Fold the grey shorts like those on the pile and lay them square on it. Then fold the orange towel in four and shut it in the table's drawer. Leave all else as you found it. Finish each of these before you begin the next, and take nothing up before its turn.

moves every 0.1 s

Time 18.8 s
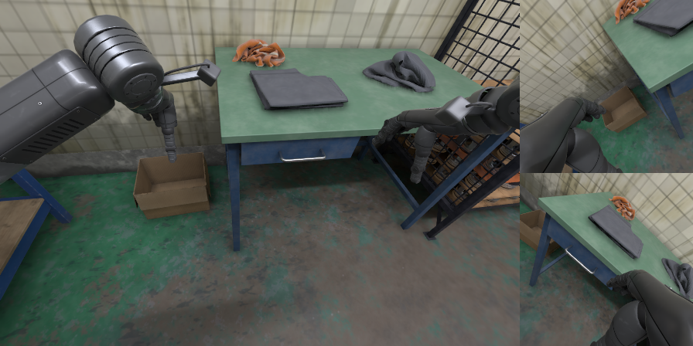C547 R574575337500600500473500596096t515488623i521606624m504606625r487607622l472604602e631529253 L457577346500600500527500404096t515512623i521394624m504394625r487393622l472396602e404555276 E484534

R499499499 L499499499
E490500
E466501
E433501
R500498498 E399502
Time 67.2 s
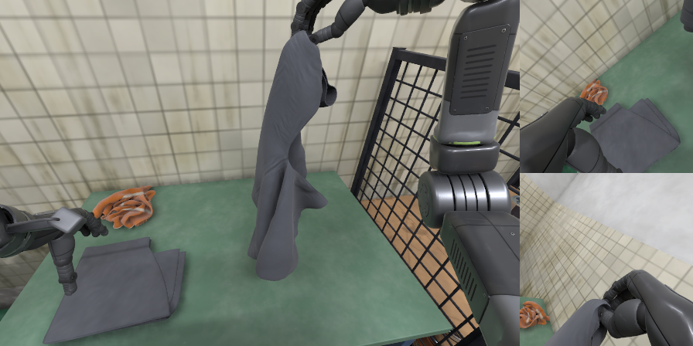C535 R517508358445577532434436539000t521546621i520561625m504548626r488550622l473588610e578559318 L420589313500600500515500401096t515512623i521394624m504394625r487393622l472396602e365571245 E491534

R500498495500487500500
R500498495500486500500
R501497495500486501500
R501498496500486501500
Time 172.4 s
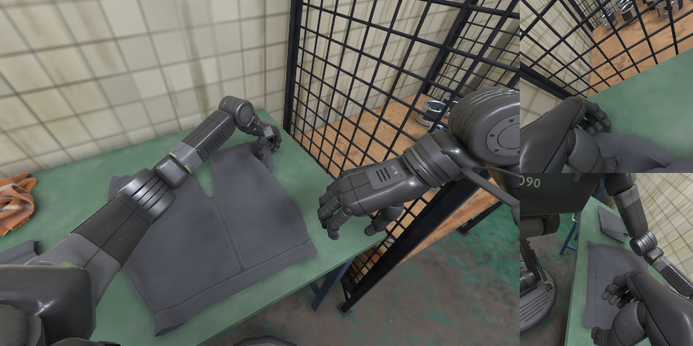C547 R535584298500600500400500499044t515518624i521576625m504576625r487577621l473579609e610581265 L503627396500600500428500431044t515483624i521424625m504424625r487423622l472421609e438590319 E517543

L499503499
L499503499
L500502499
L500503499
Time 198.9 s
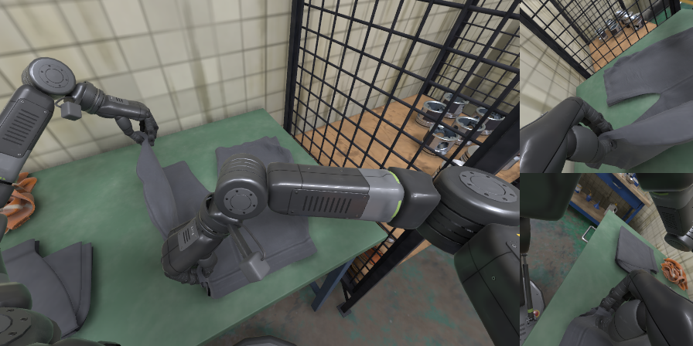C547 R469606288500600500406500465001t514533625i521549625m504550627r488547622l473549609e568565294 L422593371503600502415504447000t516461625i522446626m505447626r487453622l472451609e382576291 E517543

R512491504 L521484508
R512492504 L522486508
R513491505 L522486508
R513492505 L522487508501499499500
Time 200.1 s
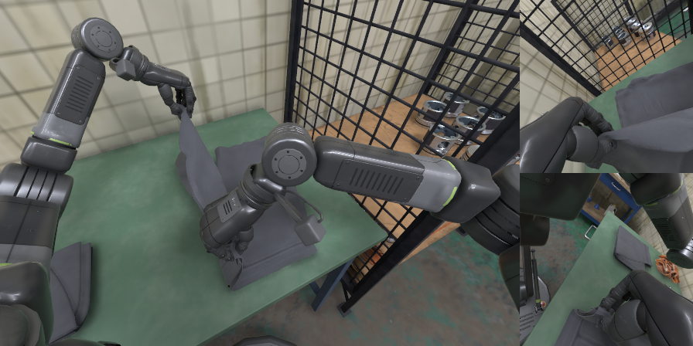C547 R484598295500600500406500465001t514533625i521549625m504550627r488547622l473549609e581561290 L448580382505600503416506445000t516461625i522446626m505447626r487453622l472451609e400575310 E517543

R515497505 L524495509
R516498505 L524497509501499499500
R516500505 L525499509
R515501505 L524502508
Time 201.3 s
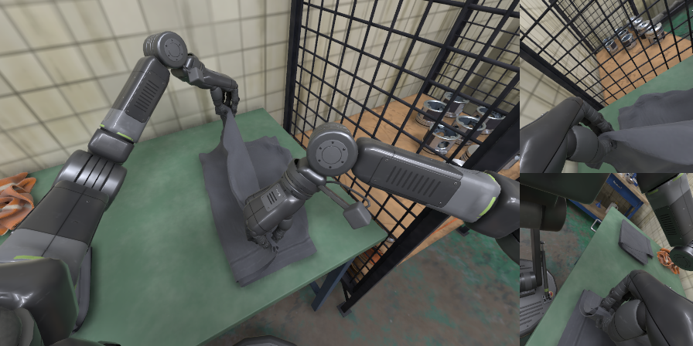C547 R502603303500600500406500465001t514533625i521549625m504550627r488547622l473549609e593566284 L476588394507600505417508444000t516461625i522446626m505447626r487453622l472451609e419577320 E517543

R507504501 L511507503501500499500
R503501500 L505503501
R501499499 L502500499
L501498499500500500500
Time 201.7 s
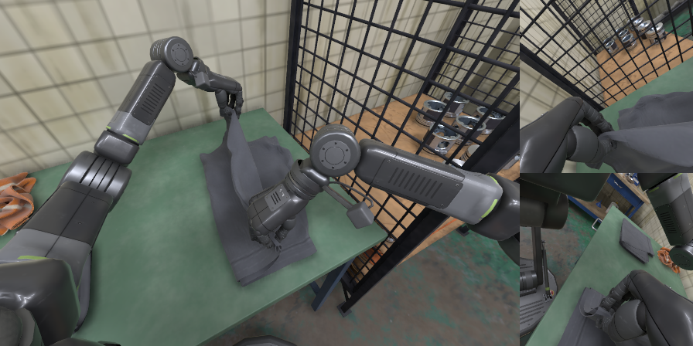C547 R503604303500600500406500465001t514533625i521549625m504550627r488547622l473549609e594566283 L478590395508600505418510444000t516461625i522446626m505447626r487453622l472451609e420578320 E517543

hold
hold
hold
L500498498
R501499498
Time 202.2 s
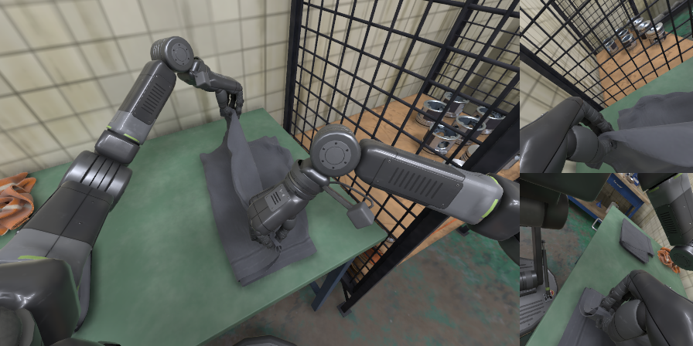C547 R503604303500600500406500465001t514533625i521549625m504550627r488547622l473549609e594566283 L478590395508600505417509444000t516461625i522446626m505447626r487453622l472451609e421578320 E517543

L500498498
hold
hold
R502500499 L503500499
R503501500500500501500 L506502500
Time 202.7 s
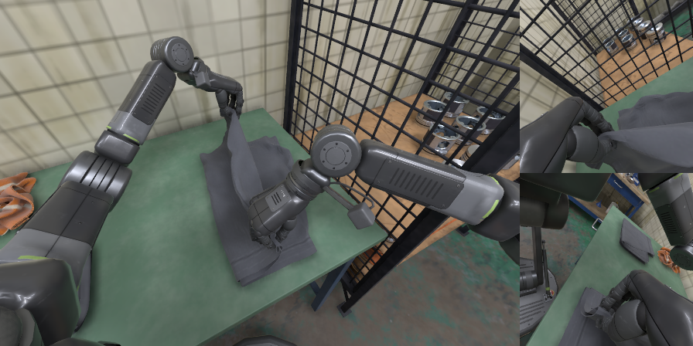C547 R503604303500600500406500465001t514533625i521549625m504550627r488547622l473549609e594567283 L478590395508600505417509444000t516461625i522446626m505447626r487453622l472451609e421578320 E517543

R506503501499500502500 L509505502
R508504502499500503500 L511507504499500501500
R509505502499500503500 L512508504
R509505502 L513508503
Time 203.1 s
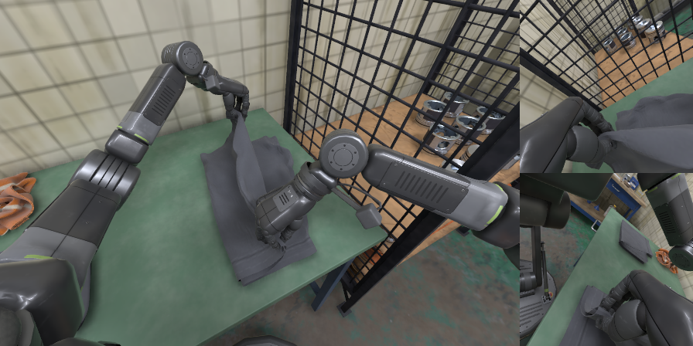C547 R506607304496600498407496465001t514534625i521549625m504550627r488547622l473549609e596569281 L482593397507600504417508444000t516461625i522446626m505447626r487453622l472451609e424578321 E517543

R509505503499500502500 L512509503
R508504503499500503500 L512508504
R508505502499500504500 L512509504500500501500
R508505502499500503500 L512508504
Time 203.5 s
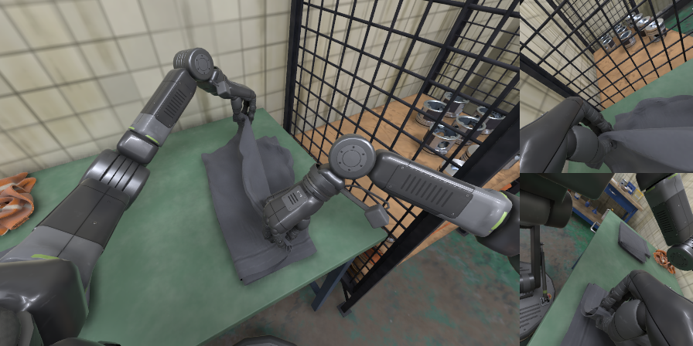C547 R509609306492600497407491465001t514534625i521549625m504551627r488547622l473549609e599572279 L487598399506600504417507444000t516461625i522446626m505447626r487453622l472451609e428579322 E517543

R509505502499500503500 L512508503
R508505502499500503500 L512508503
R508505502499500503500 L511509504500500501500
R508505502499500503500 L512509504
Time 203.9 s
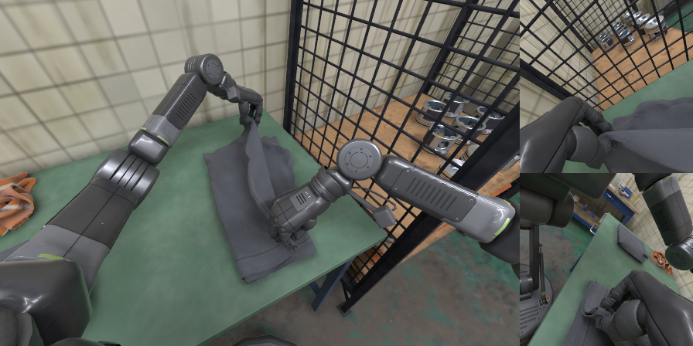C547 R512611307488599495407487465001t514534625i521549625m504551627r488547622l473549609e600575276 L491602401505600504417506444000t516461625i522446626m505447626r487453622l472451609e433579323 E517543

R508505502499500504500 L511510503
R508505502499500504500t506542478 L512510503500500501500
R508505502499500504500 L511510503
R507505502498500504500 L511509503
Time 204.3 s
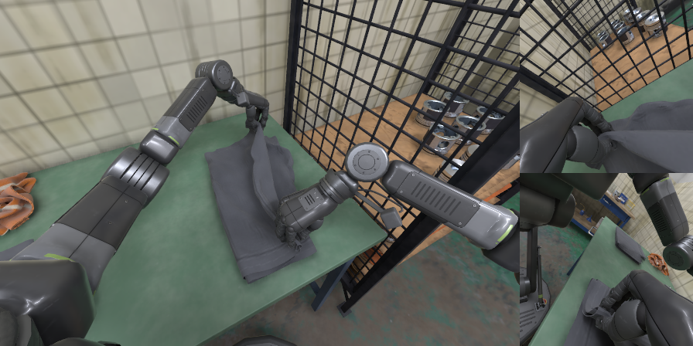C547 R514614308482598493408481465001t514534625i521549625m504551627r488547622l473549609e602578274 L496606403504600503417505444000t516461625i522446626m505447626r487453622l472451609e437579324 E517543

R507505502498500504500 L510510503499500501500
R507506502499500503500 L510510503
R507506502499500503500 L510510503
R507505501499500504500 L510511502500500501500
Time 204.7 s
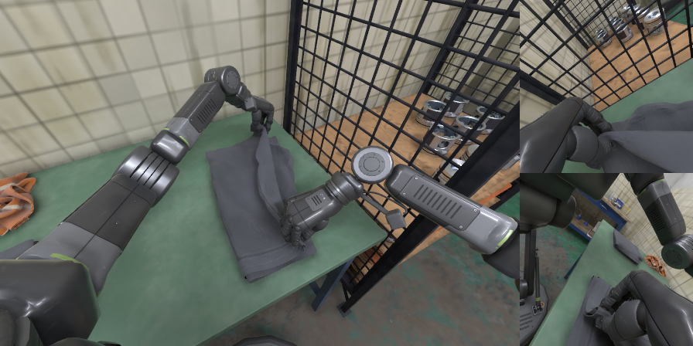C547 R517616309477597491409476465001t514534625i521549625m504551627r488547622l473549609e603581272 L500611404504600502417504444000t516461625i522446626m505447626r487453622l472451609e442579324 E517543

R506505501499500504500 L510511502
R507506502499500504500 L510511502499500501500
R506506502498500504500 L510511503499500501500
R506506502498500504500 L510511503
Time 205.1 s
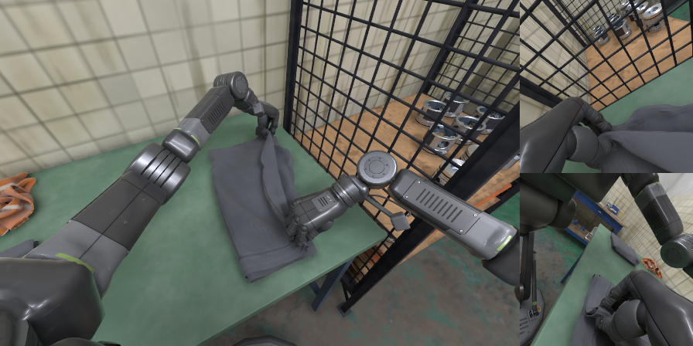C547 R519619310471595489411469466001t514534625i521549625m504551627r488547622l473549609e603584270 L504616406502600501417502444000t516461625i522446626m505447626r487453622l472451609e448578325 E517543

R505506501499500504500 L509511502500500502500
R505506501499500504500 L508511501
R504505500498500504500 L506509501500500501500
R503503500499500503500 L504506500
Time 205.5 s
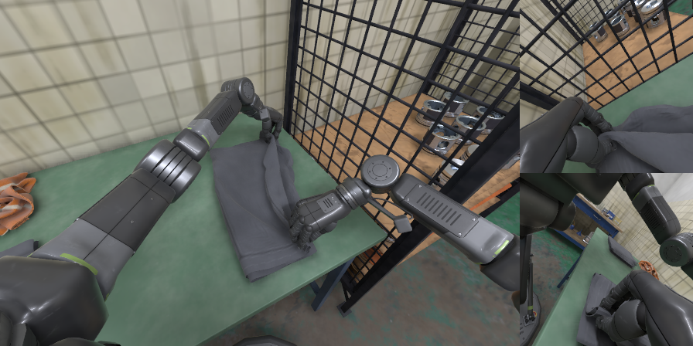C547 R521622311466593487413464467001t514534625i521550625m504551627r488547622l473549609e603587268 L507621407500600500417500444000t516461625i522446626m505447626r487453622l472451609e453576325 E517543

L502502500
hold
hold
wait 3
R499499499 L499499498
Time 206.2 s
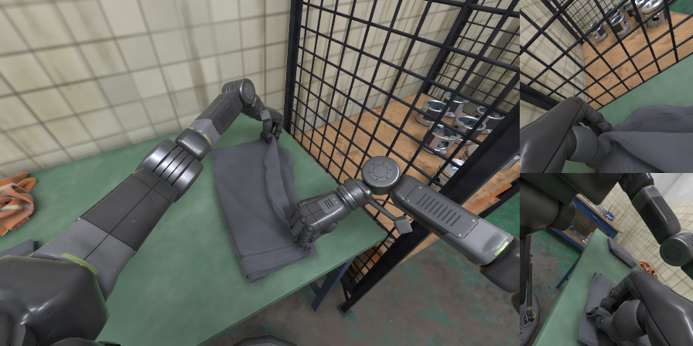C547 R521622311466593487413463467001t514534625i521550625m504551627r488547622l473549609e603587268 L507622407500600500417501444000t516461625i522446626m505447626r487453622l472451609e455576325 E517543

hold
hold
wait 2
Rt506537482i498483492m501488493r499503500l499502501 Lt504463481i497520491m500509495r500498500l500498500
Rt503518493i500499498m500503498r500508500l498511502 Lt501484492i499504497m499497498r500492500l498489501
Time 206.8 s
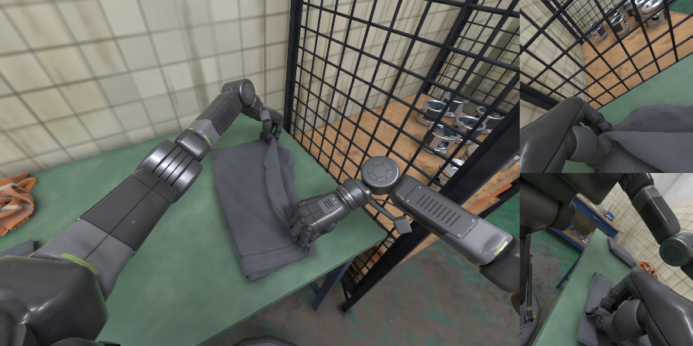C547 R520622311466593487413463467002t515534625i522550625m506552627r487548622l472550610e603587268 L507622407500600500417501444000t516461625i524446626m505447626r487452622l472450609e454576325 E517543

Rt501494499i500517501m499513499r499526502l499523501 Lt499511499i499485500m499485499r500481501l499477501
Rt500485500i500522501m498518499r500527501l500525500 Lt498521500i499481499m499481500r500478501l500476500
Rt500480500i499520499m498516498r500519500l501517499 Lt499526501i498480499m500481500r501485500
Rt500486501i499513499m499513499r501507498l501508498 Lt500516500i499489499m500490500r501491499l501492499
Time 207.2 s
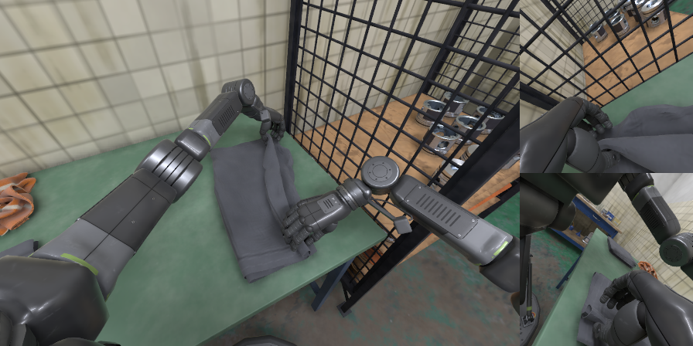C547 R521622311466593487413463467035t515521624i521571626m504570625r487575623l472575610e603587268 L507622407500600500417501444038t515480625i522426625m504426625r488430622l471426610e454576325 E517543

Rt500495500i499505499m500506499 Lt500505500i499497500m500497500r500494499l501497499
Lt500499500
Rt500501500 Ll501499500
Rt500501500
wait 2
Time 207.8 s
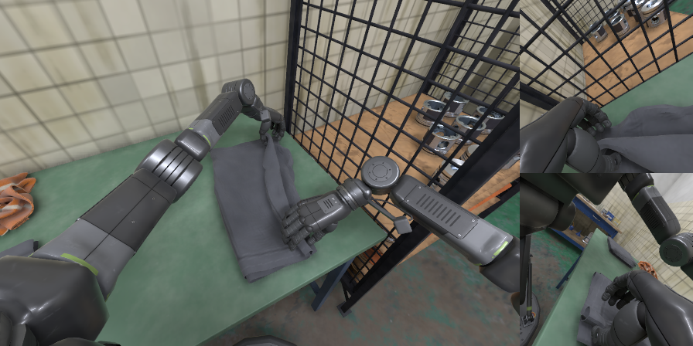C547 R521622311466593487413463467040t515519624i521575625m504574625r488575621l472577609e603587268 L507622407500600500417501444040t515481624i521426626m504425626r487425622l473423609e454576325 E517543

R500500500501501498500 L501499499
R501500500502501495500 L502500499501499499500
R503500501503502491500 L505501499502497497500
R504501502504503488500 L507502499503496496500
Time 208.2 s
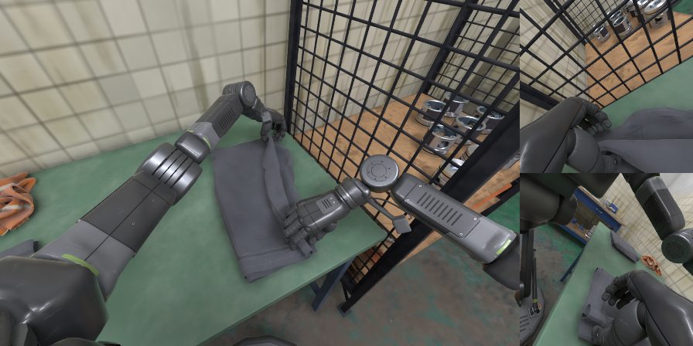C547 R521622311472595489410470467040t515519624i521575625m504574625r488575621l472577609e604586268 L508622407502600502418503443040t515481624i521426626m504425626r487425622l473423609e454577324 E517543

R505501503504503487500 L509501500503497496500
R506500504504503488500 L509500500503497496500
R508500504503504490500 L510500500503497496500
R508500504503505492500 L510500500503496496500
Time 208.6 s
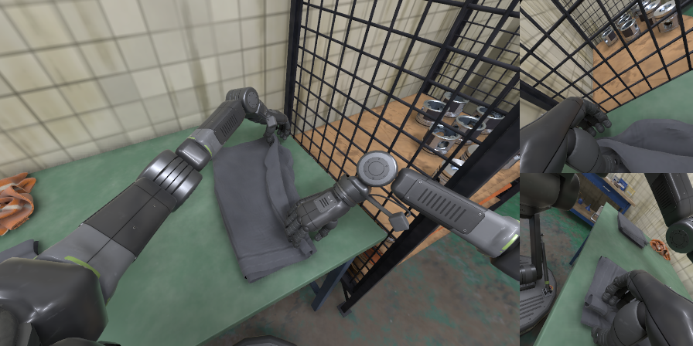C547 R525623314489599496405488472040t515519624i521575625m504574625r488575621l472577609e605581270 L512623408508599506421510439040t515481624i521426626m504425626r487425622l473423609e453581323 E517543

R509499504502505494500e504490500 L510498500503496496500
R509499504501505496500e504491500 L509498500503497496500
R509499504501505497500 L508498500503497497500
R509500504500505497500 L508499501503497497500
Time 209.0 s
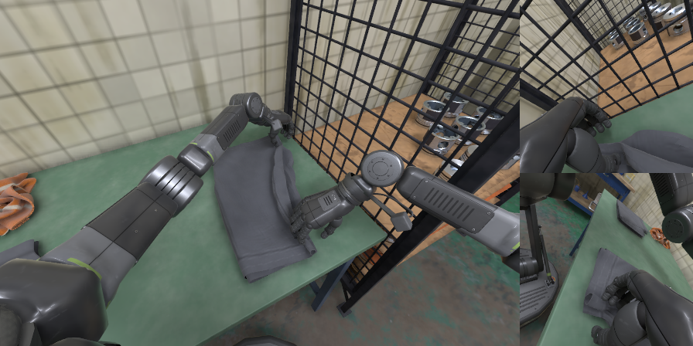C547 R529624316495600498403495478040t515519624i521575625m504574625r488575621l472577609e607578270 L516623409513599511425517436040t515481624i521426626m504425626r487425622l473423609e453584322 E517543

R509499504501504498500 L509498501503497497500
R509499504501504498500 L508499501502497497500
R509499504501504498500 L508498500502498498500
R509499504500504497500 L508497500502498498500
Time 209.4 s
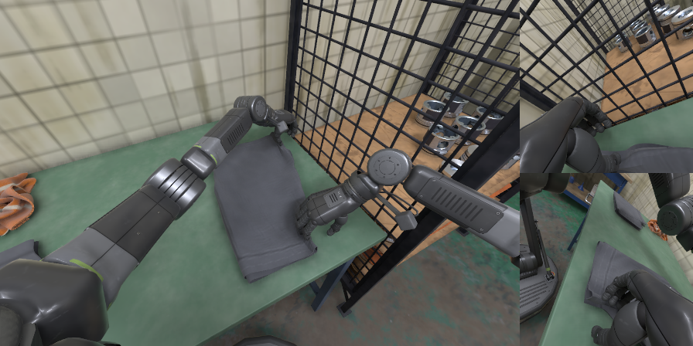C547 R533624318498600499401498484040t515519624i521575625m504574625r488575621l472577609e608577269 L520623410516598514428521434040t515481624i521426626m504425626r487425622l473423609e455585321 E517543

R507500503500503498500 L506498500502498498500
R504499502501502499500 L504498500
R502499501
hold
